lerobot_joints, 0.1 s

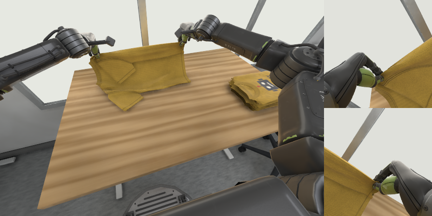R joints 98 45 -92 73 -128 38 -134, 734 -290 164, 50 1 -87, 87 3 50, 0, tips 16 40 125, 21 53 126, 6 51 125, -13 47 121, -27 49 109. L joints 97 28 -90 79 36 -59 69, 716 126 163, 49 3 -87, -87 -2 -49, 0, tips 16 -37 125, 21 -53 126, 7 -52 127, -13 -47 122, -28 -49 109. Torso joints 249. Base. Head -15 49. Camera 98 -21 434, 63 -17 -76, -25 -97 0
{"right_j1.pos": 97.5, "right_j2.pos": 44.7, "right_j3.pos": -92.0, "right_j4.pos": 72.6, "right_j5.pos": -127.7, "right_j6.pos": 37.8, "right_j7.pos": -134.4, "right_grip.pos": 0, "right_thumb_x.pos": 15.6, "right_thumb_y.pos": 39.8, "right_thumb_z.pos": 125.2, "right_index_x.pos": 21.3, "right_index_y.pos": 52.9, "right_index_z.pos": 126.4, "right_middle_x.pos": 5.6, "right_middle_y.pos": 50.8, "right_middle_z.pos": 125.4, "right_ring_x.pos": -12.5, "right_ring_y.pos": 46.9, "right_ring_z.pos": 121.2, "right_little_x.pos": -27.1, "right_little_y.pos": 48.9, "right_little_z.pos": 109.1, "left_j1.pos": 96.8, "left_j2.pos": 27.9, "left_j3.pos": -90.5, "left_j4.pos": 78.9, "left_j5.pos": 35.7, "left_j6.pos": -58.5, "left_j7.pos": 68.9, "left_grip.pos": 0, "left_thumb_x.pos": 16.2, "left_thumb_y.pos": -37.3, "left_thumb_z.pos": 125.4, "left_index_x.pos": 21.1, "left_index_y.pos": -52.9, "left_index_z.pos": 126.4, "left_middle_x.pos": 7.2, "left_middle_y.pos": -52.3, "left_middle_z.pos": 126.6, "left_ring_x.pos": -12.6, "left_ring_y.pos": -47.1, "left_ring_z.pos": 121.5, "left_little_x.pos": -28.0, "left_little_y.pos": -49.3, "left_little_z.pos": 109.1, "t1.pos": 249.0, "forward.pos": 0.0, "left.pos": 0.0, "turn_left.pos": 0.0, "pan.pos": -14.7, "tilt.pos": 49.2}

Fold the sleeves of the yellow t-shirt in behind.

{"right_j1.pos": 97.3, "right_j2.pos": 41.2, "right_j3.pos": -92.2, "right_j4.pos": 65.8, "right_j5.pos": -124.4, "right_j6.pos": 35.7, "right_j7.pos": -138.5, "right_grip.pos": 0, "right_thumb_x.pos": 20.2, "right_thumb_y.pos": 78.8, "right_thumb_z.pos": 103.5, "right_index_x.pos": 19.2, "right_index_y.pos": 29.1, "right_index_z.pos": 114.9, "right_middle_x.pos": 4.9, "right_middle_y.pos": 40.6, "right_middle_z.pos": 120.1, "right_ring_x.pos": -12.5, "right_ring_y.pos": 46.8, "right_ring_z.pos": 121.1, "right_little_x.pos": -27.5, "right_little_y.pos": 49.7, "right_little_z.pos": 109.1, "left_j1.pos": 96.3, "left_j2.pos": 25.2, "left_j3.pos": -90.1, "left_j4.pos": 72.4, "left_j5.pos": 36.6, "left_j6.pos": -55.5, "left_j7.pos": 66.2, "left_grip.pos": 0, "left_thumb_x.pos": 20.5, "left_thumb_y.pos": -77.7, "left_thumb_z.pos": 104.0, "left_index_x.pos": 18.8, "left_index_y.pos": -28.5, "left_index_z.pos": 115.3, "left_middle_x.pos": 4.7, "left_middle_y.pos": -40.2, "left_middle_z.pos": 119.4, "left_ring_x.pos": -12.4, "left_ring_y.pos": -47.6, "left_ring_z.pos": 121.6, "left_little_x.pos": -27.9, "left_little_y.pos": -50.1, "left_little_z.pos": 109.1, "t1.pos": 249.0, "forward.pos": 0.0, "left.pos": 0.0, "turn_left.pos": 0.0, "pan.pos": -14.7, "tilt.pos": 49.2}
